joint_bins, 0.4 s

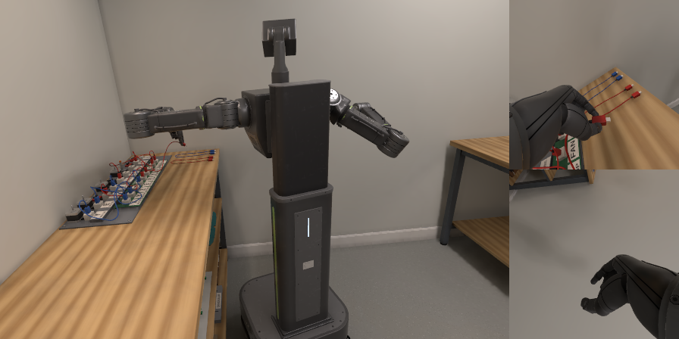R joints -49 37 61 133 68 -48 -58, 344 -496 138, 51 -52 -68, 78 61 12, 17, tips 13 19 104, 13 60 105, 5 36 62, -8 34 55, -18 33 50. L joints 81 88 -85 114 86 -45 18, 479 352 140, 3 -19 -98, -98 20 -6, 2, tips 9 -31 103, 13 -53 105, 6 -38 53, -8 -35 47, -18 -35 43. Torso joints 689. Base. Camera -1012 463 526, 89 -29 -36, -33 -94 -6

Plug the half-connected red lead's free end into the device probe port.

128 128 128 128 128 128 128 51 128 128 128 128 128 128 128 128 128 128 128 128 128 128 128 134 130 140 120 86 106 113 1 128 128 128 128 128 128 128 128 128 128 128 128 128 128 128 128 128 128 128
